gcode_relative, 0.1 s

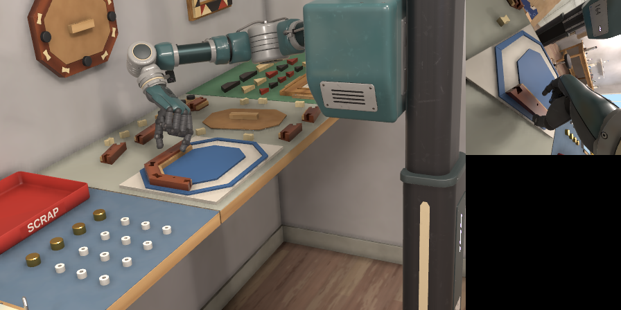R 502 43 46, -1 40 -92, -100 -1 1, 32, tips 15 15 124, 15 79 125, 7 44 74, -10 41 66, -22 39 60. Base. Camera -379 1159 577, 50 -78 -38, -86 -50 -9

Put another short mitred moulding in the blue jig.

G91 G1 X-11.7 Y-14.2 Z2.0 A-1.4 B0.0 C0.3 S32.0
